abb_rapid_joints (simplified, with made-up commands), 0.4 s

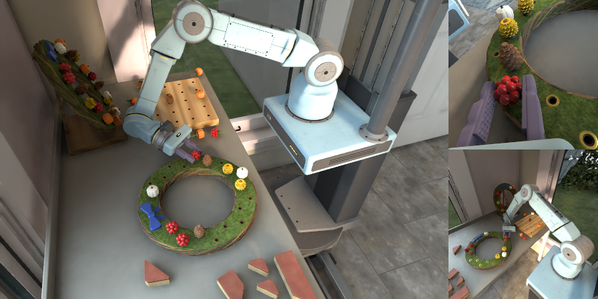R joints 15 64 15 89 1 104 -5, 504 94 45, -61 73 -30, 77 64 0, 29. Torso joints 510. Base. Camera 644 758 724, -25 -68 -69, -94 34 0
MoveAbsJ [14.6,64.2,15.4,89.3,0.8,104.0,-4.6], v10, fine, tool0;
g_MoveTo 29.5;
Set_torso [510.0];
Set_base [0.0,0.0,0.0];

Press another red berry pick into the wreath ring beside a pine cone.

MoveAbsJ [14.6,64.1,15.4,89.4,1.0,103.6,-4.6], v10, fine, tool0;
g_MoveTo 39.7;
Set_base [0.0,0.1,0.0];
